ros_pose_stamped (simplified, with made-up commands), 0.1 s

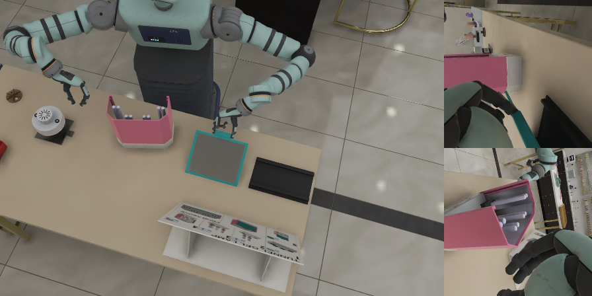R 501 -228 258, 46 2 -89, -2 100 0, 17, tips 12 25 104, 20 54 105, 5 54 105. L 477 247 78, 64 -13 -76, 21 98 0, 37, tips 13 -4 105, 13 -72 106, 5 -37 57. Base. Camera 1195 270 1406, -44 -1 -90, -8 100 2
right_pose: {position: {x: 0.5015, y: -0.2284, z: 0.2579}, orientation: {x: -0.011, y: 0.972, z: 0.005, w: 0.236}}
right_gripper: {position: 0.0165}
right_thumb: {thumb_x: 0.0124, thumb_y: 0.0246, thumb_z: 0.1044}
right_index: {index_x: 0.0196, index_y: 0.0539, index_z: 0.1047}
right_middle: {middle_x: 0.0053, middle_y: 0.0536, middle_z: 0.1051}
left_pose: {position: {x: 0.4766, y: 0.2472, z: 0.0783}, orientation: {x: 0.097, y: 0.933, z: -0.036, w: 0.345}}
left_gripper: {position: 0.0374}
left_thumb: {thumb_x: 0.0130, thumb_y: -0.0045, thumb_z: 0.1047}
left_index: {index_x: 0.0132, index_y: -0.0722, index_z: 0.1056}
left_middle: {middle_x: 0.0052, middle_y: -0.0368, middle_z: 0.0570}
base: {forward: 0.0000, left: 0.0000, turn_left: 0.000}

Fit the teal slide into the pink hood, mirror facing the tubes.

right_pose: {position: {x: 0.5015, y: -0.2285, z: 0.2579}, orientation: {x: -0.011, y: 0.972, z: 0.005, w: 0.236}}
right_gripper: {position: 0.0168}
right_thumb: {thumb_x: 0.0125, thumb_y: 0.0243, thumb_z: 0.1044}
right_index: {index_x: 0.0199, index_y: 0.0542, index_z: 0.1048}
right_middle: {middle_x: 0.0047, middle_y: 0.0535, middle_z: 0.1051}
left_pose: {position: {x: 0.4938, y: 0.2437, z: 0.1119}, orientation: {x: 0.096, y: 0.932, z: -0.038, w: 0.346}}
left_gripper: {position: 0.0224}
left_thumb: {thumb_x: 0.0130, thumb_y: -0.0165, thumb_z: 0.1045}
left_index: {index_x: 0.0138, index_y: -0.0608, index_z: 0.1054}
left_middle: {middle_x: 0.0052, middle_y: -0.0367, middle_z: 0.0554}
